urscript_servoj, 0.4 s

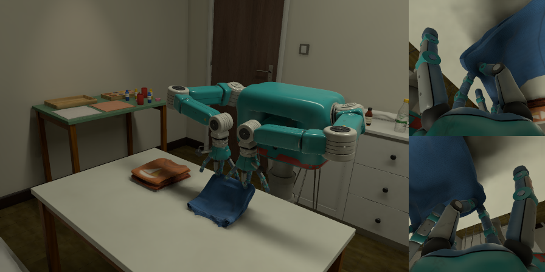R joints 90 37 -80 105 94 -83 -112, 398 -72 90, -5 -2 -100, -95 -30 5, 0, tips 0 -7 123, 76 0 122, 0 6 126, -76 0 122. L joints 87 35 -76 103 -88 86 103, 401 59 91, -5 -1 -100, 95 30 -5, 2, tips 0 8 122, 79 0 121, 0 -8 124, -85 0 118. Torso joints 373. Base. Camera 1322 646 655, -71 -62 -33, -66 75 3
servoj([1.5746, 0.6509, -1.3975, 1.8351, 1.6350, -1.4538, -1.9602]) # right
rq_move(255) # right
set_thumb([0.000, -0.007, 0.123]) # right
set_index([0.076, 0.000, 0.122]) # right
set_middle([0.000, 0.006, 0.126]) # right
set_ring([-0.076, 0.000, 0.122]) # right
servoj([1.5188, 0.6115, -1.3182, 1.8005, -1.5423, 1.5044, 1.7922]) # left
rq_move(251) # left
set_thumb([0.000, 0.008, 0.122]) # left
set_index([0.079, 0.000, 0.121]) # left
set_middle([0.000, -0.008, 0.124]) # left
set_ring([-0.085, 0.000, 0.118]) # left
set_torso([0.373])
set_base([0.000, 0.000, 0.0000])

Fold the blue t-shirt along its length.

servoj([1.6044, 0.6655, -1.3678, 1.8425, 1.6657, -1.4806, -1.9585]) # right
set_thumb([0.000, 0.010, 0.113]) # right
set_index([0.075, 0.000, 0.122]) # right
set_middle([0.000, -0.023, 0.107]) # right
servoj([1.5554, 0.6215, -1.2925, 1.8044, -1.5099, 1.5339, 1.7973]) # left
rq_move(255) # left
set_thumb([0.000, -0.007, 0.113]) # left
set_middle([0.000, 0.018, 0.106]) # left
set_ring([-0.084, 0.000, 0.118]) # left
